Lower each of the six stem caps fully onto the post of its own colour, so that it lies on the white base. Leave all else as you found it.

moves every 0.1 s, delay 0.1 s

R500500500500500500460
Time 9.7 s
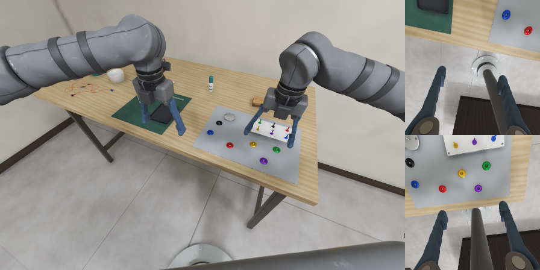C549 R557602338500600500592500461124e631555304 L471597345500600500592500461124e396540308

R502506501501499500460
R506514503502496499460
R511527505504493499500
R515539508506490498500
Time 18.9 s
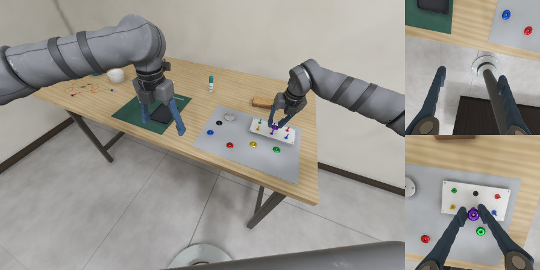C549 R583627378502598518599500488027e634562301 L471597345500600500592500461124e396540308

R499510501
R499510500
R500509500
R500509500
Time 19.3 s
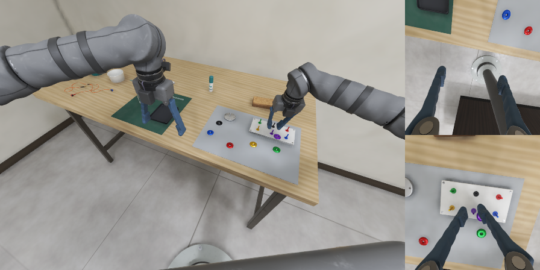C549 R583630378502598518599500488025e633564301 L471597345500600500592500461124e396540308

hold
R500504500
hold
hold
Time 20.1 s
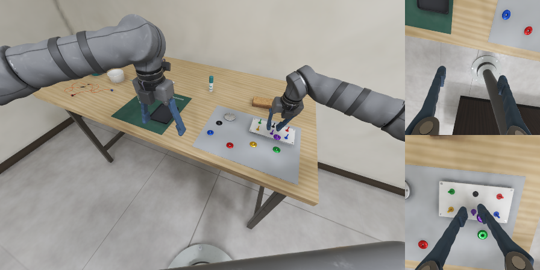C549 R583631378503598518598500481036e633564301 L470597345500600500592500461124e396540308

R503495498500520500500
R503495498500522500500
R504495498500523500500
R504495497500523500500
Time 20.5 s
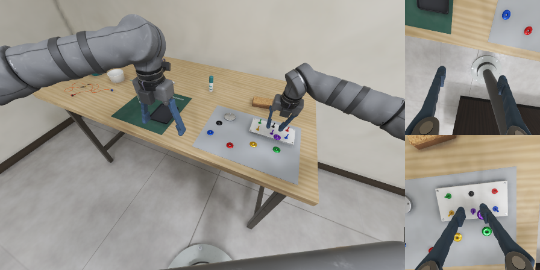C549 R584629378508598516589500455036e632564302 L470597345500600500592500461124e396540308

R504495496500524500500
R504495496500523500500
R504496495500524500500
R505496495500523500500
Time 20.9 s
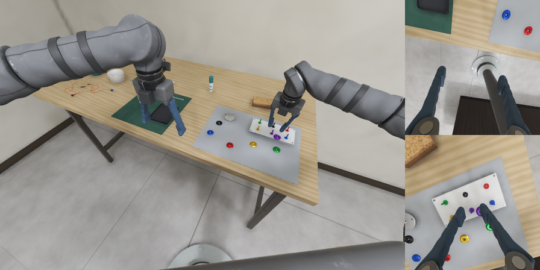C549 R586628376512598514574500433036e632564303 L471597345500600500592500461124e396540308

R505497494500524500500
R505498494500523500500
R505499494500524499500
R505499494500523499500
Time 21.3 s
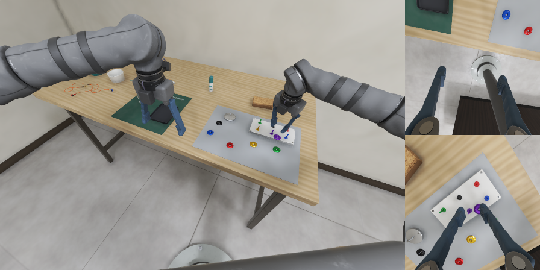C549 R588627374515598510554500416036e631564303 L471597345500600500592500461124e396540308

R505500493500524500500
R505500493500524500500
R505501493500524500500
R505501493499523500500
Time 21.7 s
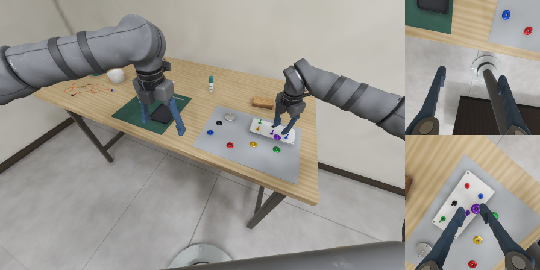C549 R589627372517598506532500405036e631564304 L471597345500600500592500461124e396540308

R504502494500523500500
R503504495500523500500
R502505496500521500500
R501505497500518500500
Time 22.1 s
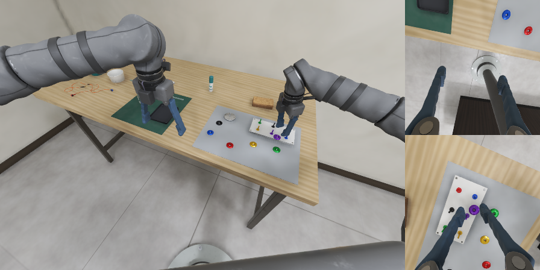C549 R590628370518598501507500400036e630565304 L470597345500600500592500461124e396540308

R501503498500513500500e497507502
R500502499500509500500
R500501499500505500500
R500501500
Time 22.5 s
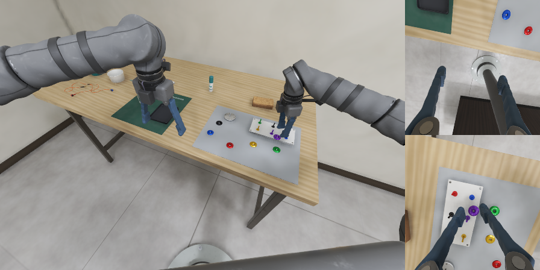C549 R590629370518598499494500400036e630567304 L471597345500600500592500461124e396540308

hold
hold
R500506499
R500511499501500500495
R500516499
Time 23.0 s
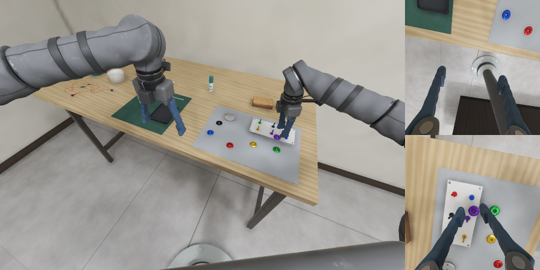C549 R590630370518598499493500400036e630568304 L470597345500600500592500461124e396540308

R500517499
R500516499501500499500
R499513500
R499511500
